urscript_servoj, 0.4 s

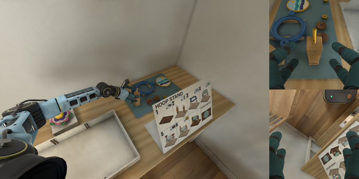R joints -32 83 61 131 -75 115 129, 308 -360 370, 0 0 -100, 0 100 0, 112, tips 19 -66 131, 19 66 131, -19 66 131, -19 -66 131. L joints 36 55 -55 93 -104 28 -108, 588 201 128, 60 -51 -62, -64 -77 1, 62, tips 19 39 131, 19 -39 132, -19 -39 131, -19 39 131. Torso joints 780. Base. Head 20 46. Camera 129 27 681, 65 24 -72, 34 -94 0
servoj([-0.5507, 1.4562, 1.0568, 2.2823, -1.3022, 2.0118, 2.2569]) # right
rq_move(0) # right
set_thumb([0.019, -0.066, 0.131]) # right
set_index([0.019, 0.066, 0.131]) # right
set_middle([-0.019, 0.066, 0.131]) # right
set_ring([-0.019, -0.066, 0.131]) # right
servoj([0.6306, 0.9558, -0.9663, 1.6163, -1.8134, 0.4940, -1.8923]) # left
rq_move(114) # left
set_thumb([0.019, 0.039, 0.131]) # left
set_index([0.019, -0.039, 0.132]) # left
set_middle([-0.019, -0.039, 0.131]) # left
set_ring([-0.019, 0.039, 0.131]) # left
set_torso([0.780])
set_base([0.000, 0.000, 0.0000])
set_head([0.3497, 0.7982])

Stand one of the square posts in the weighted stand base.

servoj([-0.5503, 1.4550, 1.0572, 2.2831, -1.3017, 2.0126, 2.2572]) # right
servoj([0.6529, 0.8640, -0.9872, 1.5225, -1.8681, 0.4880, -1.8861]) # left
set_ring([-0.019, 0.038, 0.131]) # left
set_head([0.3480, 0.7986])
